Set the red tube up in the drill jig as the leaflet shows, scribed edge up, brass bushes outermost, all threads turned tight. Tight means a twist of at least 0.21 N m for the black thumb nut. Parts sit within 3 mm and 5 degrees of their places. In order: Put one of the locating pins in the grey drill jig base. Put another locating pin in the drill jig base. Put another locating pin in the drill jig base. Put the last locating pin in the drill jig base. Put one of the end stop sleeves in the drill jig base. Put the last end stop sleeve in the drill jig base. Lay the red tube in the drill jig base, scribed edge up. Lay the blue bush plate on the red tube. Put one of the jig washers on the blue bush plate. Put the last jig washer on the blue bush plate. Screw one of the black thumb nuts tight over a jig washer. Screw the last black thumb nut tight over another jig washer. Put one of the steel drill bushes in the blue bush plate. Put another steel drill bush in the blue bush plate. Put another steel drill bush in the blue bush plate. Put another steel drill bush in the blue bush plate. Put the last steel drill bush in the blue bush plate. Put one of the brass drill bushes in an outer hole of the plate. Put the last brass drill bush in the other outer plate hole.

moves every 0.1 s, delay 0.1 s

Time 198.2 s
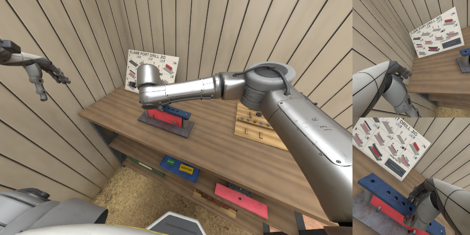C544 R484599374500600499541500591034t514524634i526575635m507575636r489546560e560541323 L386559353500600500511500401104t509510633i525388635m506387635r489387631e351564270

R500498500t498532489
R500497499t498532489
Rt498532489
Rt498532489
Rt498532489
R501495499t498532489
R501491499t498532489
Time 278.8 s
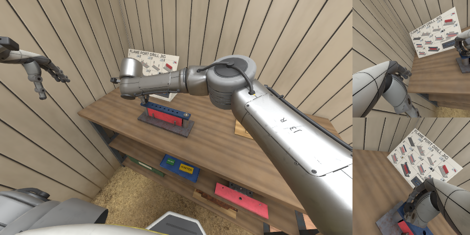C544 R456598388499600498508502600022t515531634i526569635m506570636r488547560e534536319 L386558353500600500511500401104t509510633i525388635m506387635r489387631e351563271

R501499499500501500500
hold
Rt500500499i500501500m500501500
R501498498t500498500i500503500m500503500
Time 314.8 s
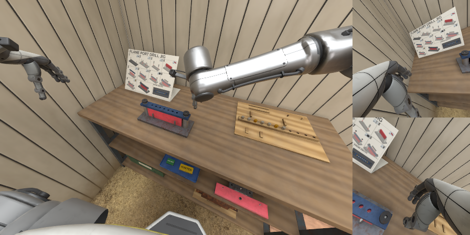C544 R525584364500600499548501588044t514521634i526581635m507580635r489544571e595513309 L386558353500600500511500401104t509510633i525388635m506387635r489387631e350563271

Rt497480502i496520502m499470471
Rt496475499i494526498m500471459
Rt497479497i494519497m501486462
Ri495510497m501498477
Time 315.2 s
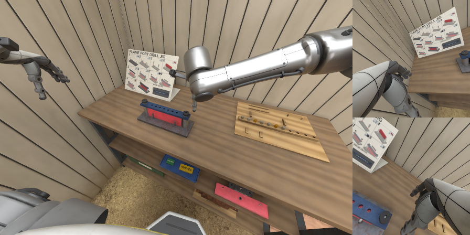C544 R525584364500600499548501588067t509495634i519609635m506547593r489544571e595513309 L386558353500600500511500401104t509510633i525388635m506387635r489387631e350563271

Ri497503499m500499489
Rm500499494
Rt500501501i499500500
R509502501500499500500t501505501i500495501
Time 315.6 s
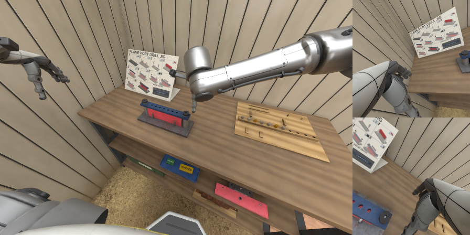C544 R525584364500600499548501588073t509490633i516611635m506547580r489544571e595513309 L386558353500600500511500401104t509510633i525388635m506387635r489387631e350563271

R521505503500498500500t502509501i500492501
R536509505500497500500t502510501i500491500
R547511506500495501500t501507500i500491499
R553513507501493501500i500490500e542512479
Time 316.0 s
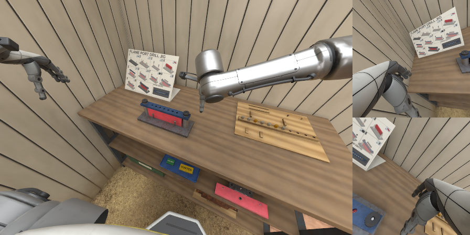C544 R539588367500600498544502590055t510502635i516599635m506547580r489544571e607517304 L386558353500600500511500401104t509510633i525388635m506387635r489387631e350563271

R555514508501492500500t501503498i500490500e540512477
R555514508501492500500t501506500i500489500e539514475
R555515508500492500500t502509500i500489500e537515474
R555514508501492500500t502510500i500489500e533513473
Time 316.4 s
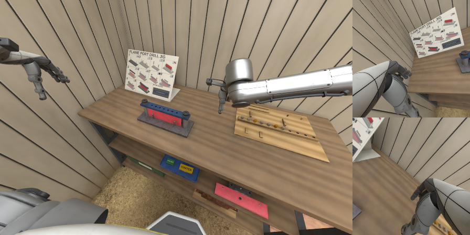C544 R561594371500600499533501595042t512507634i516585635m506547580r489544571e623522294 L386558353500600500511500401104t509510633i525388635m506387635r489387631e350564271

R555514508501492501500t502511500i500490500
R555515508501492501500t502510500i500495500
R554516508501492500500t501509500i499496500
R549520508501494500500t501508500
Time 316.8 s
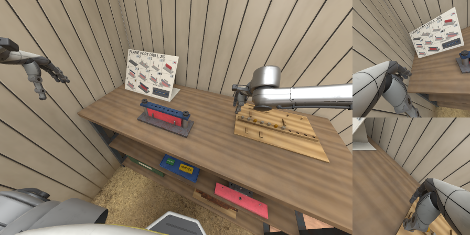C544 R584601375500600499521501598025t514520634i516577636m506547580r489544571e635528282 L386558353500600500511500401104t509510633i525388635m506387635r489387631e350564271

R543524507501495500500t499501500i500494499e512514488
R531525504i500499500
R518522501501499500500t500501500
R508516499t500503500i500498500
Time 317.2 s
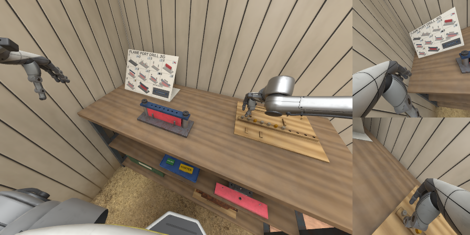C544 R598611377500600500516500599022t514522634i516575636m506547580r489544571e639533279 L386558353500600500511500401104t509510633i525388635m506387635r489387631e350564271

Rt501515497i502486496m500500498r500500498
R500500499500500500500t500501500i500501500m500500501r500500501
Rt500499501i499505501m500500501r500500501
hold
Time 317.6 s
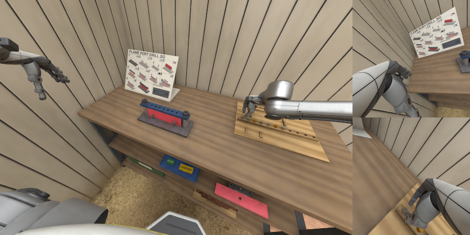C544 R598613377500600500516500599016t515527634i517573635m507547580r489544571e639534279 L386558353500600500511500401104t509510633i525388635m506387635r489387631e350564271

Ri500501500
R501503500t501504500i500496500
R500509500t501507500i500495500
R500512500
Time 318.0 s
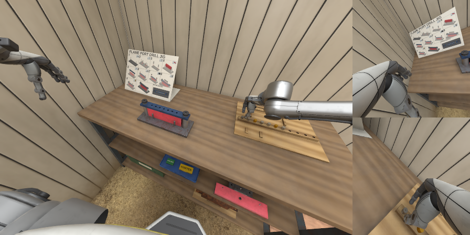C544 R598615378500600500516500599013t515530634i517571636m507547580r489544571e639536279 L386558353500600500511500401104t509510633i525388635m506387635r489387631e350564271

R500510500t501505500i500495500
R500508499t501505500i500495500
R500505499t501505500i500495500
Rt501505500i501494500
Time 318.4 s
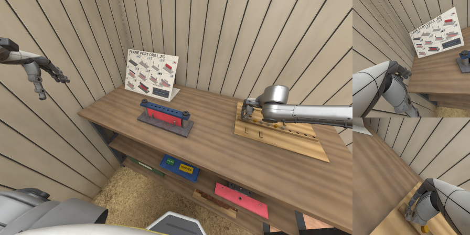C544 R598619378500600500516500599004t516536635i517566636m507547580r489544571e639538280 L386558353500600500511500401104t509510633i525388635m506387635r489387631e350564271

R501500499t500500499i501494500
Rt500503499i500497499
Rt501508498i501494498m500500498r500500498
Rt501514496i501491496m500500496r500500497
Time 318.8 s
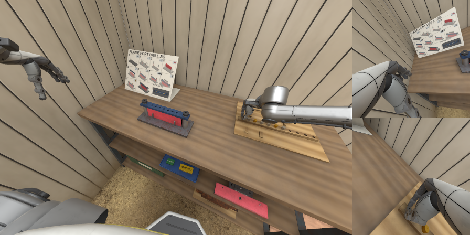C544 R598619378500600500516500599003t516536634i517563636m507547580r489544571e639538280 L386558353500600500511500401104t509510633i525388635m506387635r489387631e350564271

Rt502514496i502490496r500500497
Rt502514496i502489496m500500497r500500497
Rt501513496m500500497r500500497
R500497499t501512496m500500497r500500497
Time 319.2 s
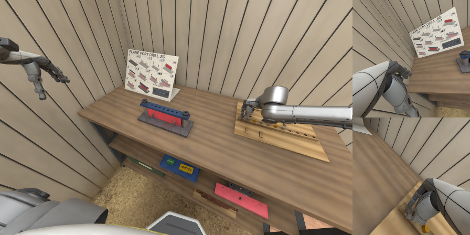C544 R598619378500600500516500599002t516537634i518563635m507547575r489544567e639538280 L386558353500600500511500401104t509510633i525388635m506387635r489387631e350564271

R500493499t501512496m500500497r500501497
R501489499t501512496m500500497r500501497
R500485499
R495479499t501512497m500500497r500501497e497487501
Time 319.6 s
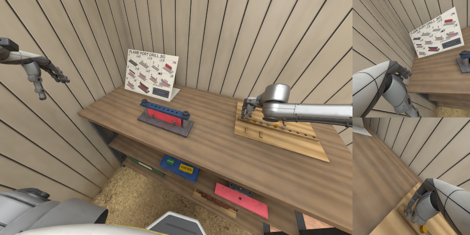C544 R598615378500600500516500599002t516537634i518563635m507547572r489545563e639536279 L386558353500600500511500401104t509510633i525388635m506387635r489387631e350564271

R489474499501499500500e495482502
R476474499500498500500m500500497r500501498
R461476499500497500500
R449481500500496500500m500501498r500501499
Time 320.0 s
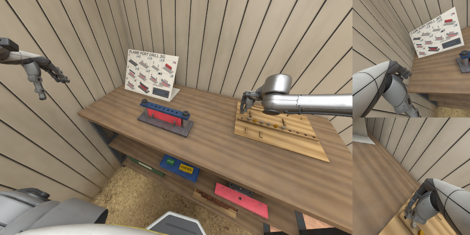C544 R588605378500600500513500599002t516537634i518563635m507548569r489546561e636530282 L386558353500600500511500401104t509510633i525388635m506387635r489387631e350564271

R445486501500495500500
R444489501500494500500e476495527
R444490501500494501500e473492527
R444491500500494501500
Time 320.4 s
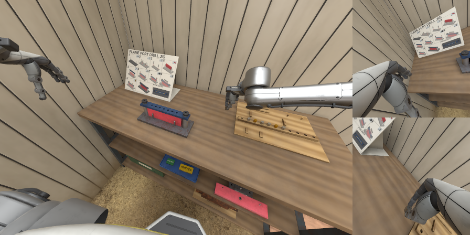C544 R564600379500600500505500600002t516537634i518563635m507549568r489547560e626527292 L386558353500600500511500401104t509510633i525388635m506387635r489387631e350564271

R444491500500493500500
R444490500500493500500
R445490500500493501500e467495524
R444491500500493501500e464494523
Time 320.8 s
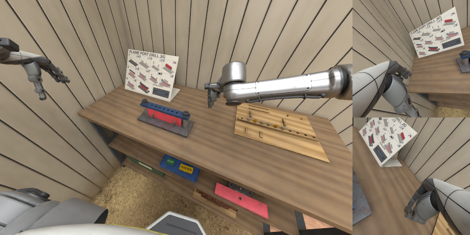C544 R540596379500600500495500600002t516537634i518563635m507549568r489547560e614525303 L386558353500600500511500401104t509510633i525388635m506387635r489387631e350564271

R444490500500493500500e462494522
R444491500500493500500e461497521
R445490500501493501500e459498520
R444491500501493501500e460498517
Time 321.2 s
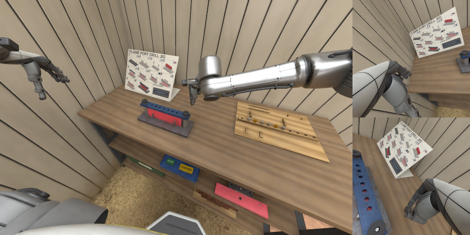C544 R516593380500600499485500599002t516537634i518563635m507549568r489547560e597523311 L386558353500600500511500401104t509510633i525388635m506387635r489387631e350563271

R444490500501494501500
R445490500500495500500
R445490500501495500500
R446493500501496501500e452500510
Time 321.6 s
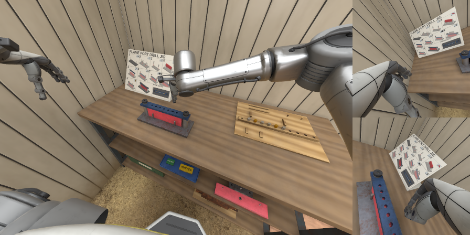C544 R492589381500600499477501597002t516537634i518563635m507549568r489547560e579522318 L386558353500600500511500401104t509510633i525388635m506387635r489387631e350563271

R448495500501497501500
R460502499
R475510499501499500500
R489510499
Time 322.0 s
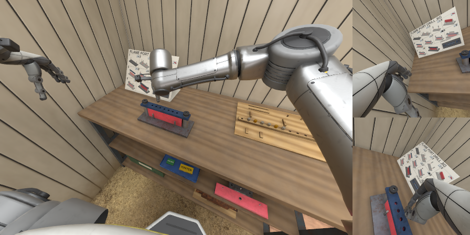C544 R475591381500600500474501597002t516537634i518563635m507549568r489547560e563524320 L386559353500600500511500401104t509510633i525388635m506387635r489387631e351564271

hold
hold
hold
hold
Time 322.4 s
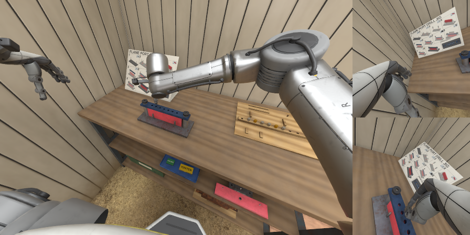C544 R473592381500600500474500597002t516537634i518563635m507549568r489547560e562525320 L386558353500600500511500401104t509510633i525388635m506387635r489387631e350564271

hold
hold
R501499499
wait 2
R501501498
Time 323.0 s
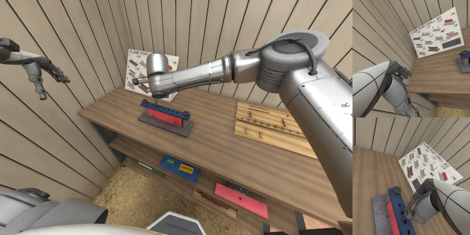C544 R473592381500600500474500597002t516537634i518563635m507549568r489547560e562525320 L386558353500600500511500401104t509510633i525388635m506387635r489387631e350564271

R501503498
R501504498
R501504498
R501504498
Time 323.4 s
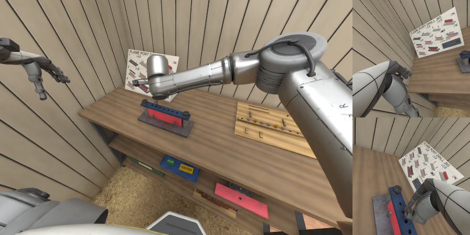C544 R473594381500600500474500597002t516537634i518563635m507549568r489547560e562527321 L386558353500600500511500401104t509510633i525388635m506387635r489387631e350564271

R500505498
R500504498
R501503498
R501502498
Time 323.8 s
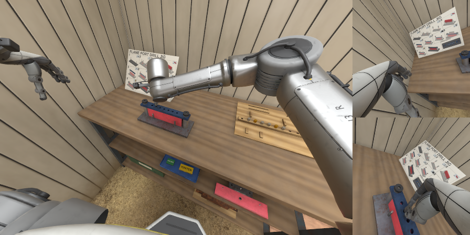C544 R473596381500600500474500597002t516537634i518563635m507549568r489547560e562528321 L386558353500600500511500401104t509510633i525388635m506387635r489387631e350564271

R501502499t503513496
R501503499
R501504499
R501504499
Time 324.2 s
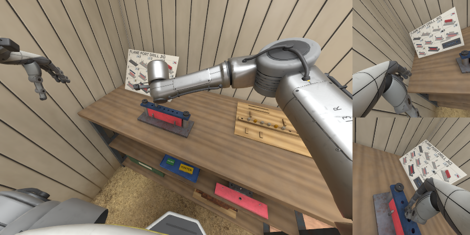C544 R473598381500600500474500597002t516537634i518564635m507549568r489547560e562529321 L386558353500600500511500401104t509510633i525388635m506387635r489387631e350564271

R501504499
R501503498
hold
R501500499
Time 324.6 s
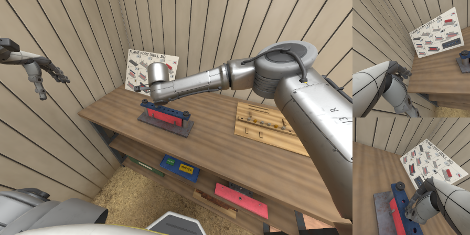C544 R473599381500600500474500597002t516537634i518564635m507549568r489547560e562530322 L386558353500600500511500401104t509510633i525388635m506387635r489387631e350564271

hold
Rt503512497
Rt501506499i500495499
R501500499500501500500t500499500i500501500
Re495499500
hold
Rt500499500i500501500
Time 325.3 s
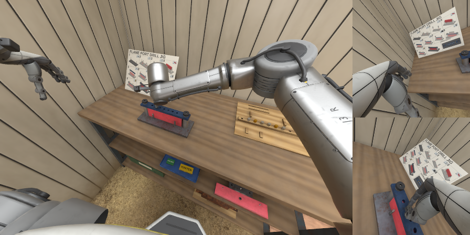C544 R473599381500600500475500597004t516536635i518565636m507548568r489547560e562529321 L386558353500600500511500401104t509510633i525388635m506387635r489387631e350563271

Ri500502500
R501498499t499494500i499506500m500500501r500499501
R501496499t499490500i499511500m500499505r500498505
R501492499t499490499i499510500m500499504r500497507
R501487498t499495500i499504500m500499508r500498507
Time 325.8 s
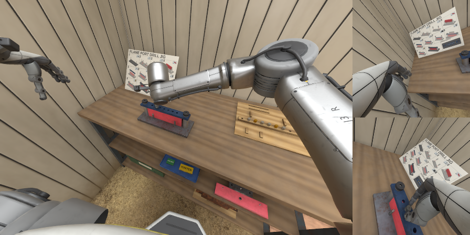C544 R473599381500600500475500597015t515529635i517573635m507548571r489545563e562529321 L386558353500600500511500401104t509510633i525388635m506387635r489387631e350563271

R505484498t500499500m500500507r500499506
R512482498i500499500m500500507
R526487497500501500500m500500502
R542494497500502500500m500500502r500500501e534493495
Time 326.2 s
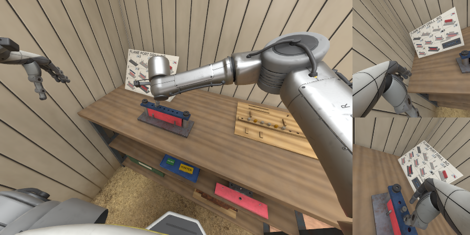C544 R477592381500600500475500597019t514526634i516576636m507547579r489543570e568525320 L386558353500600500511500401104t509510633i525388635m506387635r489387631e351563271

R552501496499502500500e542496493
R555504496499502500500e544499491
R556506496499503500500e544502489
R556507496499503500500e543503487
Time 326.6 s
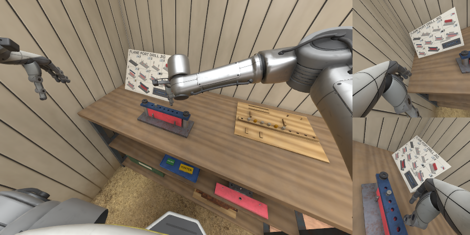C544 R498593379500600500478500598019t515526634i516575636m507547580r489543571e587524316 L386558353500600500511500401104t509510633i525388635m506387635r489387631e350564271

R556507496500503500500e542503485
R556507496500503500500
R556506496500503500500
R556507496499504499500
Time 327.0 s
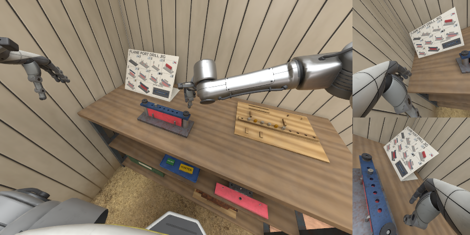C544 R522596378499600500482499598019t515526634i516575636m507547580r489543571e606526308 L386558353500600500511500401104t509510633i525388635m506387635r489387631e350564271

R556507496499504499500e534503479
R555507496499504500500e533502477
R555506496500504500500e531502476
R556507496500504500500e530503475
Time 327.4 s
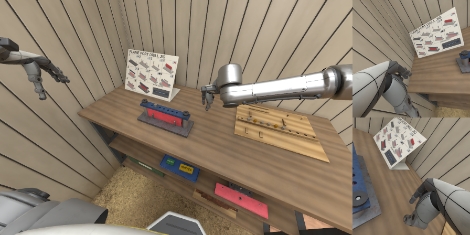C544 R545599377499600500488500599019t515526634i516575636m507547580r489543571e621527298 L386558353500600500511500401104t509510633i525388635m506387635r489387631e350564271

R556507496500503500500
R556506496500503500500
R556507496500503500500
R555507496500503500500e520502475
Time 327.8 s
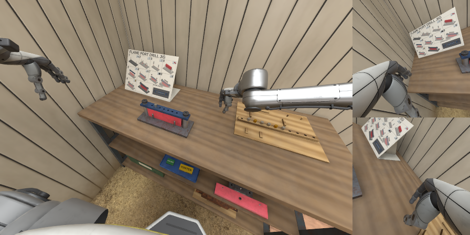C544 R569603376499600500493500600019t515526634i516575636m507547580r489543571e633529286 L386558353500600500511500401104t509510633i525388635m506387635r489387631e350564271

R555506496500503499500e517501477
R556506496500503499500e516501477
R553508496500502500500e514502479
R548512496500502500500
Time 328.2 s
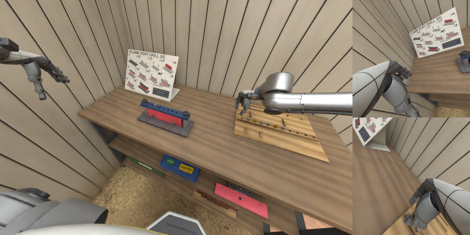C544 R592606375500600500497500600019t515526634i516575636m507547580r489543571e640529275 L386558353500600500511500401104t509510633i525388635m506387635r489387631e350564271

R537514498
R524517498
R511513498
hold
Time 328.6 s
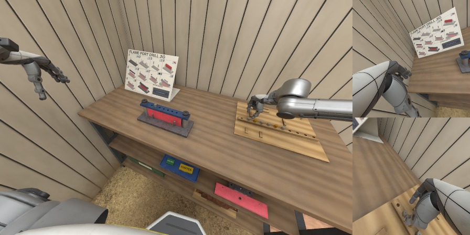C544 R605612374500600500498500600019t515526634i516575636m507547580r489543571e642533272 L386558353500600500511500401104t509510633i525388635m506387635r489387631e350564271

R501500499
hold
Rt500501500
R500503499t501504500i500496500
R500509499t501505500i500495500
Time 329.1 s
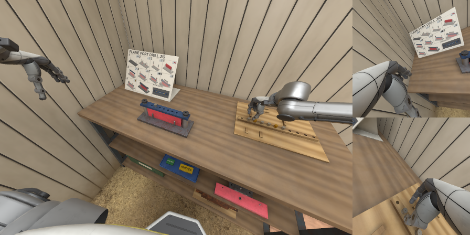C544 R606613374500600500498500600018t515527634i516575636m507547580r489543571e643533272 L386558353500600500511500401104t509510633i525388635m506387635r489387631e350564271

R500511500t501505500i500495500
R500511500t501504500i500495500
R500508499t501504500i500494500
R500505499t500504500i500494500
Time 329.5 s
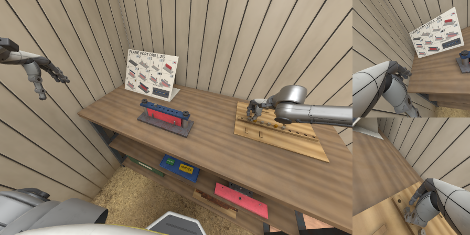C544 R606618374500600500498500600009t516533634i517569636m507547580r489543571e643536273 L386558353500600500511500401104t509510633i525388635m506387635r489387631e350564271

R501502499t501504500i501494500
Rt501504500i501494500
Rt500501499i500497499
R500500499t501505498i501494497m500500499r500500499
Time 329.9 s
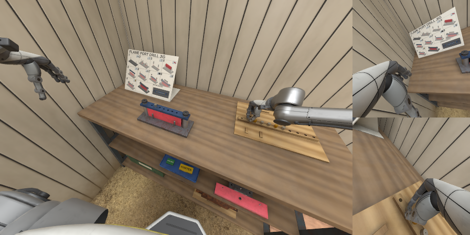C544 R606619374500600500498500600003t516535635i517564636m507547580r489543571e643537273 L386558353500600500511500401104t509510633i525388635m506387635r489387631e350564271

Rt501510497i502490496m500500496r500500497
Rt501512497i502490497
Rt501512497m500500497r500500497
Rt501511497m500500497r500500497
